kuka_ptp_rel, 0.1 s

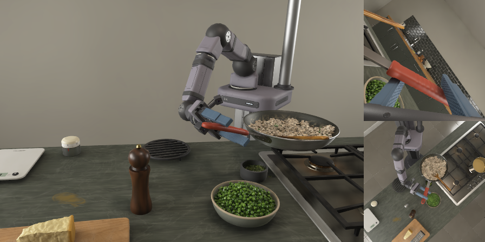R joints -4 56 92 118 79 -20, 629 281 189, 42 90 7, 59 -33 74, 75. Torso joints 883. Camera 1297 633 475, -74 -59 -33, -63 78 1

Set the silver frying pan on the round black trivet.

PTP_REL {A1 2.61, A2 0.01, A3 -0.08, A4 -1.09, A5 0.65, A6 0.07}
GRIP(36.4)
